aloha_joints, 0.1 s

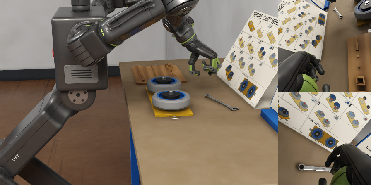R joints 124 27 -116 124 72 -72 105, 430 -69 81, 0 0 -100, 100 -8 0, 15, tips 17 26 106, 17 68 108, 7 44 74, -10 40 66, -21 39 59. L joints 129 80 -119 97 124 -72 -46, 425 369 119, -1 -1 -100, -50 86 0, 11, tips 17 -28 106, 17 -66 108, 6 -44 74, -9 -40 66, -21 -39 59. Torso joints 331. Base. Camera 83 -1531 508, 8 95 -31, 100 -9 -2
[2.252, 1.396, -2.078, 1.698, 2.161, -1.256, -0.796, 0.12, 0.017, -0.028, 0.106, 0.017, -0.066, 0.108, 0.006, -0.044, 0.074, -0.009, -0.040, 0.066, -0.021, -0.039, 0.059, 2.160, 0.468, -2.026, 2.172, 1.252, -1.260, 1.836, 0.15, 0.017, 0.026, 0.106, 0.017, 0.068, 0.108, 0.007, 0.044, 0.074, -0.010, 0.040, 0.066, -0.021, 0.039, 0.059, 0.331, 0.000, 0.000, 0.000]

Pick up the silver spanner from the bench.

[2.250, 1.397, -2.079, 1.697, 2.161, -1.255, -0.799, 0.12, 0.018, -0.028, 0.107, 0.017, -0.066, 0.107, 0.006, -0.043, 0.074, -0.009, -0.040, 0.065, -0.022, -0.039, 0.059, 2.146, 0.597, -2.044, 2.186, 1.206, -1.058, 1.486, 0.15, 0.017, 0.026, 0.106, 0.017, 0.068, 0.108, 0.007, 0.044, 0.074, -0.010, 0.041, 0.066, -0.021, 0.039, 0.059, 0.332, 0.000, 0.000, 0.000]
